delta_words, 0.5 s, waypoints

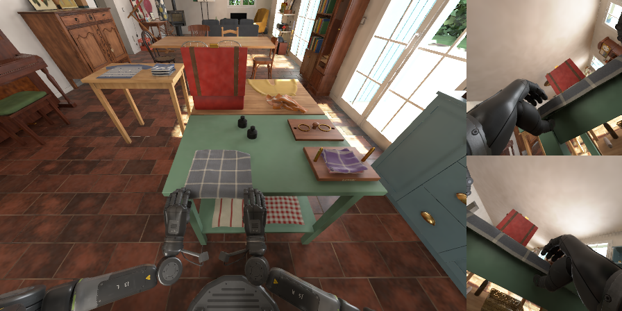R 54 538 305, -2 34 94, -1 -94 34, 45, tips 15 17 125, 21 77 125, 4 77 125, -12 77 122, -27 79 109. L -172 539 304, 2 34 94, 0 94 -34, 46, tips 15 -16 125, 21 -77 125, 4 -77 126, -12 -77 121, -28 -79 109. Base. Head 0 40. Camera 528, 0 71 70, 100 0 0

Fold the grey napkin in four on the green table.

R left 1 up 34 away 2 tipaway 0 close 1t500500500i500500500l499500500 L left 1 up 34 away 1 tipaway 0t500500500m500500500r500500500l500501500 B500500500
